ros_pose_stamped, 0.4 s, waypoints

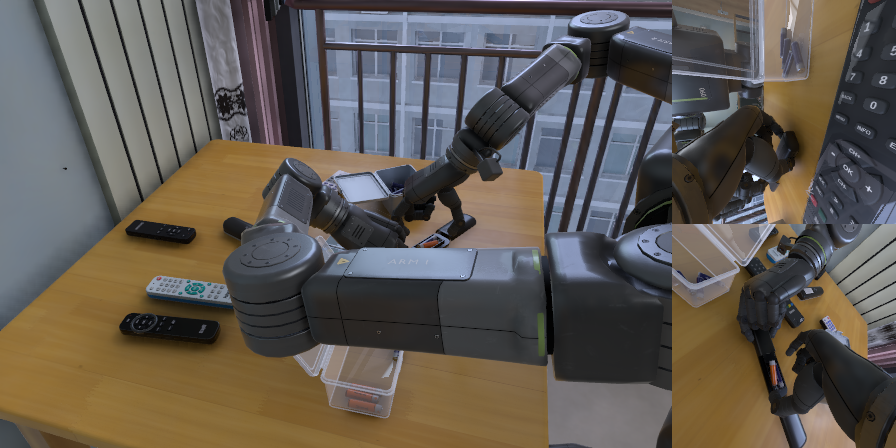R 436 -30 43, -5 -6 -100, 82 57 -8, 41, tips 15 8 118, 15 86 118, 7 43 74, -10 40 66, -21 39 59. L 449 49 12, -8 -65 -76, 99 -11 0, 17, tips 12 -26 123, 15 -70 125, 6 -45 63, -10 -43 56, -22 -41 51. Base. Camera 51 588 573, 57 -58 -58, -74 -67 -5
right_pose: {position: {x: 0.4357, y: -0.0298, z: 0.0430}, orientation: {x: -0.462, y: -0.886, z: 0.040, w: 0.010}}
right_gripper: {position: 0.0412}
right_thumb: {thumb_x: 0.0146, thumb_y: 0.0083, thumb_z: 0.1177}
right_index: {index_x: 0.0148, index_y: 0.0857, index_z: 0.1178}
right_middle: {middle_x: 0.0066, middle_y: 0.0434, middle_z: 0.0738}
right_ring: {ring_x: -0.0098, ring_y: 0.0401, ring_z: 0.0660}
right_little: {little_x: -0.0213, little_y: 0.0390, little_z: 0.0591}
left_pose: {position: {x: 0.4485, y: 0.0493, z: 0.0124}, orientation: {x: 0.699, y: 0.626, z: -0.260, w: 0.229}}
left_gripper: {position: 0.0170}
left_thumb: {thumb_x: 0.0121, thumb_y: -0.0255, thumb_z: 0.1235}
left_index: {index_x: 0.0148, index_y: -0.0697, index_z: 0.1248}
left_middle: {middle_x: 0.0063, middle_y: -0.0454, middle_z: 0.0629}
left_ring: {ring_x: -0.0098, ring_y: -0.0425, ring_z: 0.0560}
left_little: {little_x: -0.0218, little_y: -0.0415, little_z: 0.0507}
base: {forward: 0.0000, left: 0.0000, turn_left: 0.000}

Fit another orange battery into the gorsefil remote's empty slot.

right_pose: {position: {x: 0.4352, y: -0.0316, z: 0.0470}, orientation: {x: -0.259, y: -0.963, z: 0.075, w: 0.016}}
right_gripper: {position: 0.0407}
right_thumb: {thumb_x: 0.0145, thumb_y: 0.0082, thumb_z: 0.1176}
right_middle: {middle_x: 0.0066, middle_y: 0.0434, middle_z: 0.0739}
right_ring: {ring_x: -0.0099, ring_y: 0.0403, ring_z: 0.0657}
right_little: {little_x: -0.0210, little_y: 0.0389, little_z: 0.0589}
left_pose: {position: {x: 0.4485, y: 0.0501, z: 0.0064}, orientation: {x: 0.700, y: 0.626, z: -0.255, w: 0.229}}
left_gripper: {position: 0.0019}
left_thumb: {thumb_x: 0.0196, thumb_y: -0.0636, thumb_z: 0.1065}
left_index: {index_x: 0.0215, index_y: -0.0309, index_z: 0.1069}
left_ring: {ring_x: -0.0101, ring_y: -0.0420, ring_z: 0.0561}
left_little: {little_x: -0.0215, little_y: -0.0415, little_z: 0.0508}
base: {forward: 0.0000, left: -0.0001, turn_left: 0.000}
